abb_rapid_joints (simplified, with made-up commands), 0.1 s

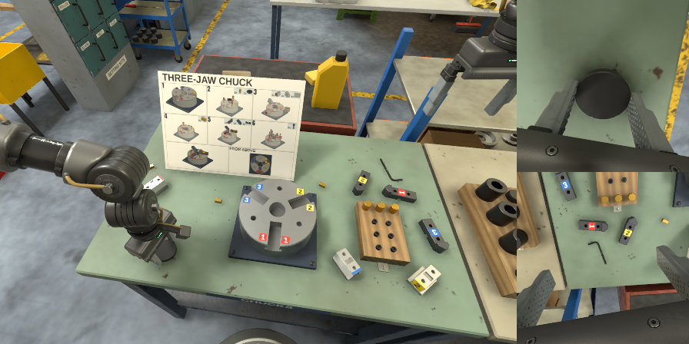R joints 137 40 -136 97 -75 33 137, 519 -391 349, 0 0 -100, 0 100 0, 110. L joints 86 34 -120 125 -65 -21 -116, 374 238 22, 0 0 -100, -92 40 0, 54. Torso joints 842. Base. Camera 126 0 651, 62 0 -78, -1 -100 0
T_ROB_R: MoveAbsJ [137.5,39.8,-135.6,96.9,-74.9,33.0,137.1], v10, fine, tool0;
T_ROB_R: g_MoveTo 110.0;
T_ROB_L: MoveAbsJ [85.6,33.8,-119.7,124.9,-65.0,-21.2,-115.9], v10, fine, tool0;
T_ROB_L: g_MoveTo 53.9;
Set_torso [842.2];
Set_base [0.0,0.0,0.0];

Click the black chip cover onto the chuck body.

T_ROB_R: MoveAbsJ [137.5,39.9,-135.6,96.9,-74.9,32.9,137.1], v10, fine, tool0;
T_ROB_L: MoveAbsJ [87.0,33.2,-119.2,126.2,-66.0,-20.0,-113.9], v60, fine, tool0;
T_ROB_L: g_MoveTo 44.0;
Set_base [-0.1,0.0,0.0];
